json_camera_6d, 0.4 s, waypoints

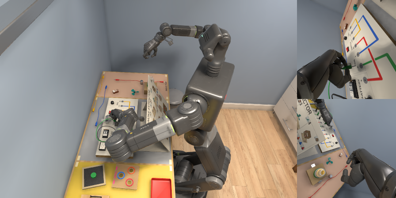R 7 -288 1439, -10 59 80, -88 33 -35, 9, tips 18 29 107, 18 64 108, 7 43 74, -10 41 66, -21 39 60. L -222 148 1324, -55 65 52, 26 73 -63, 2, tips 18 -34 106, 19 -57 108, 7 -45 65, -10 -42 58, -22 -41 53. Base. Camera 1118, 4 -71 -70
{"right": {"position": [0.007, -0.288, 1.439], "rotation": [0.467, 0.740, -0.484, -0.878, 0.325, -0.350], "gripper": 0.009, "thumb": [0.018, 0.029, 0.107], "index": [0.018, 0.064, 0.108], "middle": [0.007, 0.043, 0.074], "ring": [-0.010, 0.041, 0.066], "little": [-0.021, 0.039, 0.060]}, "left": {"position": [-0.222, 0.148, 1.324], "rotation": [0.793, 0.215, 0.570, 0.257, 0.730, -0.634], "gripper": 0.002, "thumb": [0.018, -0.034, 0.106], "index": [0.019, -0.057, 0.108], "middle": [0.007, -0.045, 0.065], "ring": [-0.010, -0.042, 0.058], "little": [-0.022, -0.041, 0.053]}, "base": [0.000, 0.000, 0.000]}

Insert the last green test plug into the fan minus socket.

{"right": {"position": [0.007, -0.288, 1.438], "rotation": [0.467, 0.740, -0.483, -0.878, 0.326, -0.350], "gripper": 0.009, "thumb": [0.018, 0.030, 0.107], "index": [0.017, 0.064, 0.108], "middle": [0.007, 0.044, 0.074], "ring": [-0.010, 0.041, 0.066], "little": [-0.021, 0.039, 0.060]}, "left": {"position": [-0.228, 0.167, 1.346], "rotation": [0.786, 0.236, 0.571, 0.240, 0.734, -0.635], "gripper": 0.000, "thumb": [0.018, -0.037, 0.105], "index": [0.020, -0.053, 0.106], "middle": [0.007, -0.045, 0.065], "ring": [-0.010, -0.042, 0.058], "little": [-0.022, -0.041, 0.053]}, "base": [0.000, 0.000, 0.000]}
